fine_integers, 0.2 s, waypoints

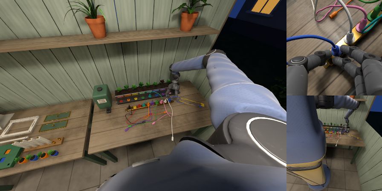R 643 -598 893, -45 39 -80, 81 55 -19, 9, tips 0 -16 174, 15 23 179, -15 6 172. Base. Camera 130 -42 1736, 61 -26 -75, -40 -92 0
64253,-59799,89309,-12393,-21756,-1647,859,0,-1648,17398,1517,2298,17893,-1517,622,17232,0,0,0

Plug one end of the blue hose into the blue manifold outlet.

64420,-59912,89716,-12397,-21750,-1649,2535,0,-2386,17650,1517,2436,17819,-1517,2693,17847,-6,3,-2
